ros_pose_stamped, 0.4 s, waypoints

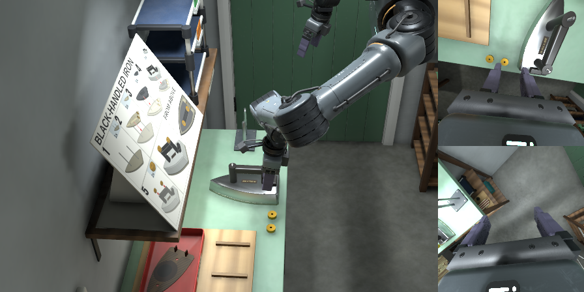R 245 -369 1021, 27 0 -96, -47 -87 -13, 94. L 371 220 940, 14 0 -99, -2 -100 0, 42. Base. Camera 325 1468 2178, 11 -74 -66, -99 -9 -6
right_pose: {position: {x: 0.2447, y: -0.3691, z: 1.0209}, orientation: {x: -0.959, y: 0.249, z: -0.134, w: 0.034}}
right_gripper: {position: 0.0940}
left_pose: {position: {x: 0.3710, y: 0.2202, z: 0.9402}, orientation: {x: 0.997, y: -0.011, z: 0.071, w: 0.001}}
left_gripper: {position: 0.0417}
base: {forward: 0.0000, left: 0.0000, turn_left: 0.000}

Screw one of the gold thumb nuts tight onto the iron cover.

right_pose: {position: {x: 0.2452, y: -0.3698, z: 1.0215}, orientation: {x: -0.959, y: 0.249, z: -0.134, w: 0.033}}
left_pose: {position: {x: 0.3568, y: 0.2375, z: 0.8817}, orientation: {x: 1.000, y: -0.011, z: 0.006, w: 0.001}}
